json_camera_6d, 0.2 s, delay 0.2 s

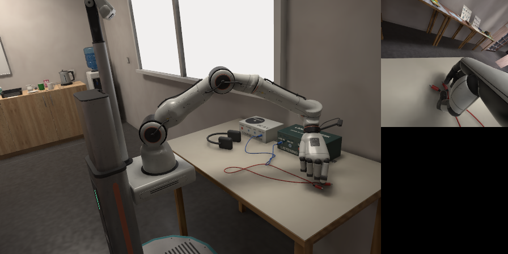R 537 218 1111, 16 93 32, -28 35 -89, 11, tips 24 44 155, 25 90 157, 9 62 105, -14 57 93, -30 55 84. Base. Camera 660, -10 -94 -34
{"arm": {"position": [0.537, 0.218, 1.111], "rotation": [0.946, -0.050, -0.321, -0.284, 0.353, -0.891], "gripper": 0.011, "thumb": [0.024, 0.044, 0.155], "index": [0.025, 0.090, 0.157], "middle": [0.009, 0.062, 0.105], "ring": [-0.014, 0.057, 0.093], "little": [-0.030, 0.055, 0.084]}, "base": [0.000, 0.000, 0.000]}

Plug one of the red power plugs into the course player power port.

{"arm": {"position": [0.563, 0.230, 1.111], "rotation": [0.941, -0.044, -0.335, -0.300, 0.353, -0.886], "gripper": 0.011, "thumb": [0.024, 0.043, 0.155], "index": [0.024, 0.090, 0.157], "middle": [0.009, 0.062, 0.104], "ring": [-0.014, 0.057, 0.094], "little": [-0.030, 0.056, 0.084]}, "base": [0.000, 0.000, 0.000]}
